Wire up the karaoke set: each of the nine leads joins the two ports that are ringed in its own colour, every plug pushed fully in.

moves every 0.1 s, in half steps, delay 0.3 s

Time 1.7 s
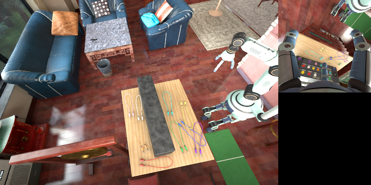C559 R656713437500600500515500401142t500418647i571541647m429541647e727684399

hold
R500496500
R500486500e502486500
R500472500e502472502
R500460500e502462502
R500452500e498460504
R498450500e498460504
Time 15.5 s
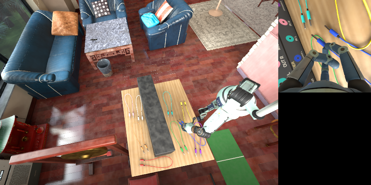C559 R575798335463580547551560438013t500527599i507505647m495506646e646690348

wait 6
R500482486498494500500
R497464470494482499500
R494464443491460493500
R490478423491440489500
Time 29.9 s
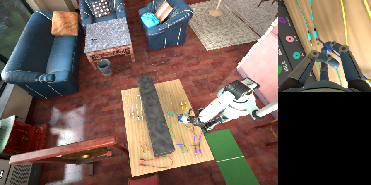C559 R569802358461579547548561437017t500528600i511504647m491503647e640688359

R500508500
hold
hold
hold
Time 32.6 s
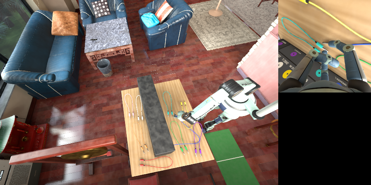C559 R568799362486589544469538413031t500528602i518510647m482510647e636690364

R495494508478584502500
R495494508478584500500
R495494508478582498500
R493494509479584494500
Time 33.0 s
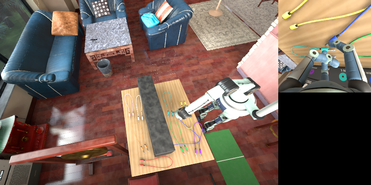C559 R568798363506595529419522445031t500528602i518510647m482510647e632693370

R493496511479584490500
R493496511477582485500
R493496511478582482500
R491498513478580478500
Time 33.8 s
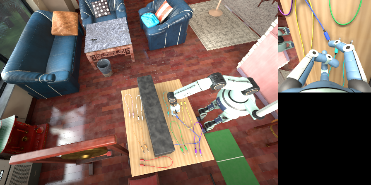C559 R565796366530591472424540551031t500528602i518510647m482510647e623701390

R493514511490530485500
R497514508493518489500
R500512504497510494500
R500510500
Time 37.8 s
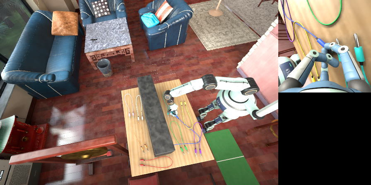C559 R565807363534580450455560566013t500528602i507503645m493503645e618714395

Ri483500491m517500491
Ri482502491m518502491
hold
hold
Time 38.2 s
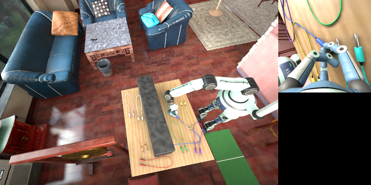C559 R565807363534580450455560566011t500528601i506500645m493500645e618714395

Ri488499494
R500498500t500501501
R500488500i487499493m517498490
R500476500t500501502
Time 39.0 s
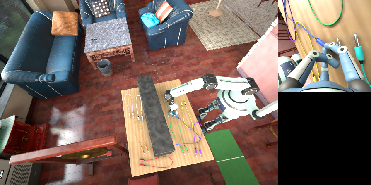C559 R565804363534580450455560566013t500528601i507503646m494505645e619711395

hold
R500498500
hold
hold
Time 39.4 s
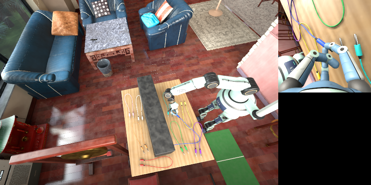C559 R565799363533580450455560566012t500527600i507503646m495505645e620708395

hold
hold
hold
R498500504511500511500t500500499
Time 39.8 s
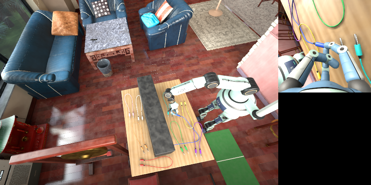C559 R565799363534580450455560566013t500527600i508501646m498508644e620708395

R495500506525500525500
R493498507537500534500t500500499
R489498511544500541500
R482496518546500543500
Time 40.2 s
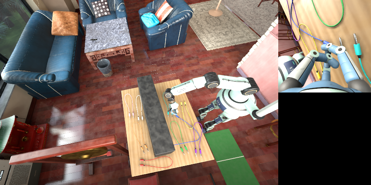C559 R564799364529584455452554569012t500527599i499496640m503510642e623702393

R480496522542500539500t500500501
R478494520529498527500t500501502
R480494518516500516500
R484498516507500507500t500501502
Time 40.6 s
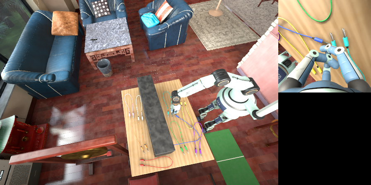C559 R561799368501599484442514580013t500527599i497495639m503510642e631688386

R491500509
R498500504t500499499
Rt500499498
hold
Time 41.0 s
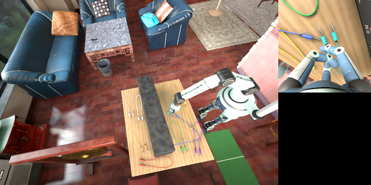C559 R557798372491599495441499581014t500528601i496495639m503510642e632687385

hold
Ri511509508m485496505
Ri509508505m485497504
Rt500500501m485497504
Rt500501502i508507503
Rt500501502i509506503
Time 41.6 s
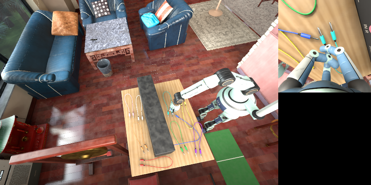C559 R557798372491599495441499581012t500527599i499497641m498510645e632687385

hold
Rt500499498i505503502
hold
hold
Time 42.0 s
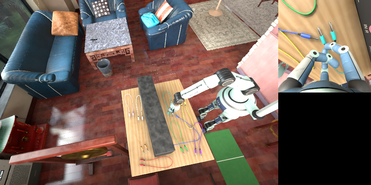C559 R557798372491599495441499581020t500528602i510506645m487507646e632687385

hold
R505486494504486502500
R513472489510470503500
R520474486518448504500t500501501
R522484482524428503500t500501502
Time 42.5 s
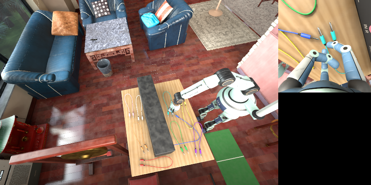C559 R557798372491599495440499580022t500527599i513508647m487507647e633686385

R520490484528418499500t500501502
R520496486528418497500t500500502
R520498486529418495500t500500501
R518498486529420495500
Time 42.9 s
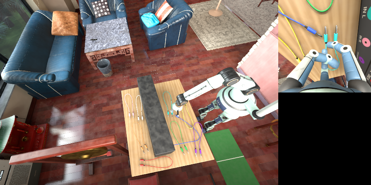C559 R561793369488599505412487545022t500528601i513508647m487507647e637681381

R518500486531418493500
R516502486531420491500
R516502486532420487500t500500499
R515502488532420487500
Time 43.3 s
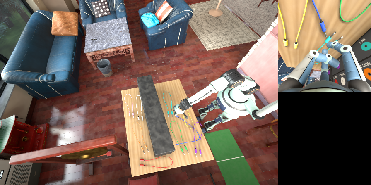C559 R565793366484597519402488482023t500528602i513508647m487507647e640680375

R515504488532422485500t500500501
R514504485532422485500t500500501
R514504485534422484500
R514504483534422484500
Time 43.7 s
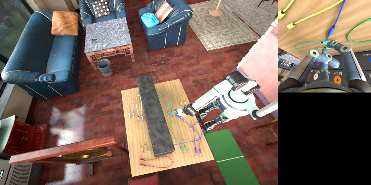C559 R568793364477593530432507427023t500528601i513508647m487507647e642679370

R514506483534424482500
R514508483536424482500
R512510483538426482500
R514510483536428480500
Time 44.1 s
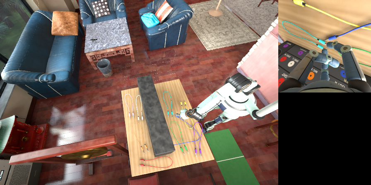C559 R571794361468587537486534407023t500528602i513508647m487507647e645679366

R514512481532440481500
R514514483526452487500
R511518487517468490500
R509518493509482493500
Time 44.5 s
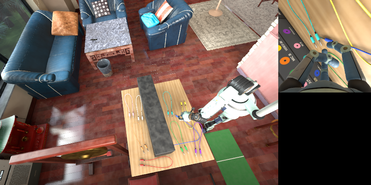C559 R573796357459582541540556428023t500528602i513508647m487507647e646680362

R505514494504492496500
R502508496
hold
hold
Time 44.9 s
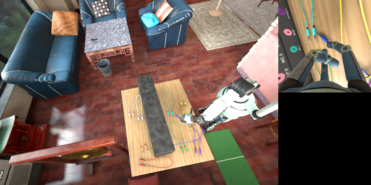C559 R576799354456580541558560445023t500528602i513508647m487507647e646681359

hold
R487510513498498498500
R478520522
R482524518
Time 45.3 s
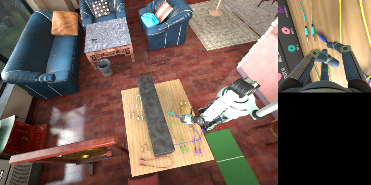C559 R576800354456580541558560446023t500528602i513508647m487507647e646682359

R491524507
R498522502
R500518500
R500512500
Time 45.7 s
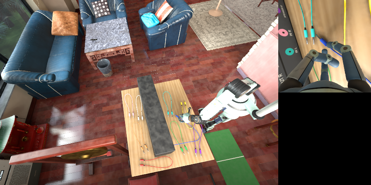C559 R572805357456580540559559446023t500528602i513508647m487507647e642685360

R500508500
hold
hold
Rm509495498
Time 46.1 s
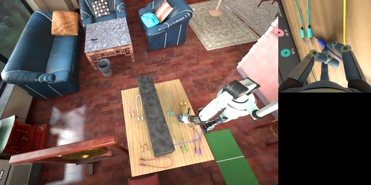C559 R572808357456580540559559446023t500528602i513507647m487507647e641687359

Ri490495496m510495496
Rm510495496
Rm508496496
Rt500500499m512496494
Rm513497493
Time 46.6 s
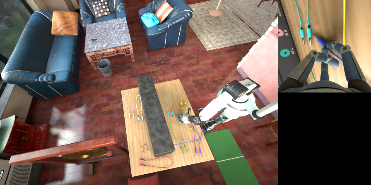C559 R572808357456580540559559446016t500528602i510505646m492503645e641687359

Rt500500501m515499492
Rt500500501m516500492
Rm517502491
Rt500500497m516502491
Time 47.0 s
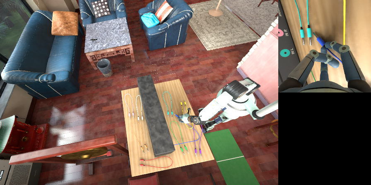C559 R572808357456580540559559446014t500528602i511504646m496500643e641687359

hold
hold
R500488500
R500476500
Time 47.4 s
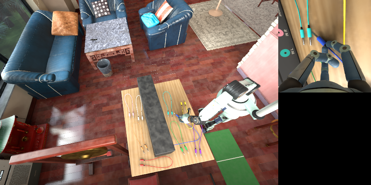C559 R572808357456580540559559446014t500528600i514505647m499502643e641687359

R500468500
R500466500
R500472500t500500502m497498500
R500482500m496497500
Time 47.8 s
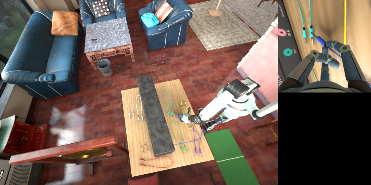C559 R572803357456580540559560446015t500528600i515505647m499503643e643684360

Rm496496500
R500498500t500499498m501497499
Rm506499498
Rm511502497
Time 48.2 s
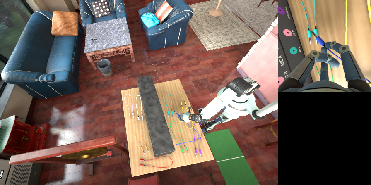C559 R572799357456580540559559446013t500528602i508503645m493500644e644682361

hold
hold
Rm506502497
Rt500501501m507502495
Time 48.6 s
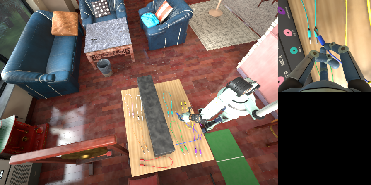C559 R572799357456580540559559446011t500527599i508503645m495501645e644681361

Rt500501502m508502495
Rt500501502m510501494
Rm512499492
Rt500499498m514496491
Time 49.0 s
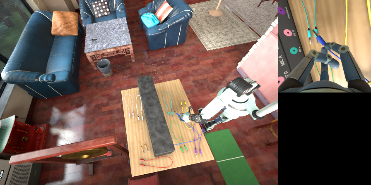C559 R572799357456580540559559446012t500528600i508503645m495503644e644681361

hold
Rm499498501
hold
hold
